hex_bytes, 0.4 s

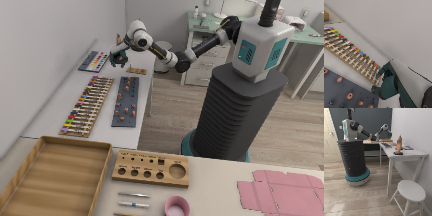R -190 579 975, -1 100 0, -100 -1 1, 14, tips 15 26 124, 15 67 125, 6 44 74, -10 40 66, -21 39 60. Base. Camera 1516, 6 66 75, 100 -8 0

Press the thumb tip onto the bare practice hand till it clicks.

B8C778A688217EC7A9DA9800800800800800800800800800800800800800800800800800800
